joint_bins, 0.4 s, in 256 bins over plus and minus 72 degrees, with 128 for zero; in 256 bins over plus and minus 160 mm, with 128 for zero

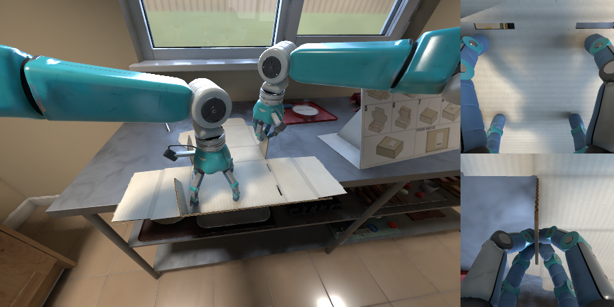R joints 57 26 -56 68 52 -81 1, 561 -168 60, 18 -3 -98, 69 71 10, 6, tips 0 -10 124, 10 0 124, 0 9 124, -10 0 124. L joints 65 10 -79 70 66 -76 -62, 424 -4 14, 0 0 -100, 71 71 0, 119, tips 0 66 123, 67 0 123, 0 -66 123, -66 0 123. Torso joints 500. Base. Head -7 39. Camera 159 -10 325, 77 -10 -63, -13 -99 0

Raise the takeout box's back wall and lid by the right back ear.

130 125 122 137 120 114 146 0 128 138 119 112 128 114 128 107 112 149 128 113 128 128 128 128 128 128 128 210 128 128 127 128 128 128 128 128 128 128 128 128 128 128 128 128 128 128
